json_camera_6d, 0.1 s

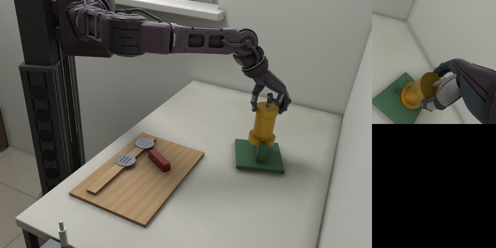R 214 -42 925, -7 87 49, 100 4 6, 54, tips 12 7 104, 20 74 105, 5 73 105, -8 34 53, -18 33 48. Base. Camera 569, 6 -87 -49
{"arm": {"position": [0.214, -0.042, 0.925], "rotation": [-0.028, -0.491, 0.871, 0.997, 0.044, 0.057], "gripper": 0.054, "thumb": [0.012, 0.007, 0.104], "index": [0.020, 0.074, 0.105], "middle": [0.005, 0.073, 0.105], "ring": [-0.008, 0.034, 0.053], "little": [-0.018, 0.033, 0.048]}, "base": [0.000, 0.000, 0.000]}

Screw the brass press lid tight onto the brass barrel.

{"arm": {"position": [0.214, -0.043, 0.926], "rotation": [0.436, -0.418, 0.797, 0.897, 0.269, -0.350], "gripper": 0.038, "thumb": [0.014, 0.020, 0.103], "index": [0.020, 0.065, 0.105], "middle": [0.005, 0.065, 0.104], "ring": [-0.008, 0.034, 0.051], "little": [-0.017, 0.033, 0.046]}, "base": [0.000, 0.000, 0.000]}
